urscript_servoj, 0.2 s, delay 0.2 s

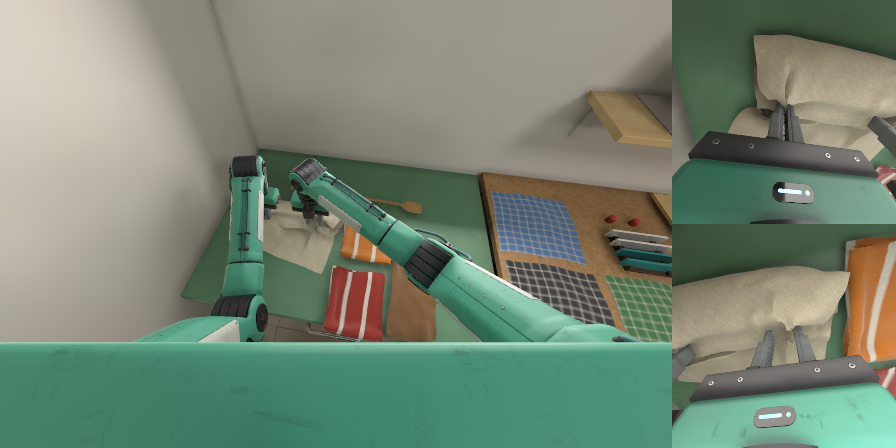R joints 45 -4 -54 65 31 -95 61, 613 71 821, 3 -1 -100, -19 -98 1, 30. L joints 27 -7 5 81 -8 -105 -15, 638 229 821, 3 -1 -100, -19 -98 0, 4. Torso joints 725. Base. Head 0 55. Camera 128 1 1504, 57 0 -82, 0 -100 0
servoj([0.7788, -0.0739, -0.9498, 1.1288, 0.5406, -1.6638, 1.0633]) # right
rq_move(185) # right
servoj([0.4756, -0.1175, 0.0953, 1.4083, -0.1471, -1.8387, -0.2637]) # left
rq_move(247) # left
set_torso([0.725])
set_base([0.000, 0.000, 0.0000])
set_head([0.0002, 0.9610])

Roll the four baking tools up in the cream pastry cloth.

servoj([0.7779, -0.0640, -0.9495, 1.1663, 0.5346, -1.6819, 1.0754]) # right
servoj([0.4745, -0.1205, 0.0962, 1.4243, -0.1497, -1.8456, -0.2575]) # left
rq_move(242) # left
set_base([0.000, 0.000, 0.0003])
